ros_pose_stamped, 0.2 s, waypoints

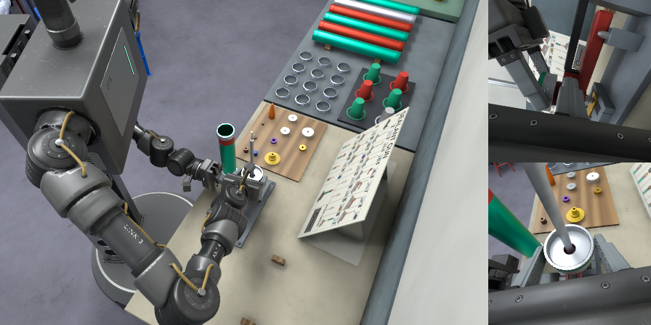R 446 -40 116, 26 78 -57, 95 -31 1, 72. L 401 -55 79, 90 -43 0, 0 0 -100, 0. Base. Camera 472 -693 1109, -4 58 -82, 100 4 -2
right_pose: {position: {x: 0.4465, y: -0.0397, z: 0.1160}, orientation: {x: -0.714, y: -0.522, z: -0.379, w: 0.271}}
right_gripper: {position: 0.0721}
left_pose: {position: {x: 0.4008, y: -0.0555, z: 0.0791}, orientation: {x: -0.379, y: 0.598, z: -0.597, w: 0.378}}
left_gripper: {position: 0.0000}
base: {forward: 0.0000, left: 0.0000, turn_left: 0.000}

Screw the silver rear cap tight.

right_pose: {position: {x: 0.4476, y: -0.0402, z: 0.1155}, orientation: {x: -0.571, y: -0.678, z: -0.298, w: 0.354}}
left_pose: {position: {x: 0.4009, y: -0.0551, z: 0.0792}, orientation: {x: -0.379, y: 0.598, z: -0.597, w: 0.378}}
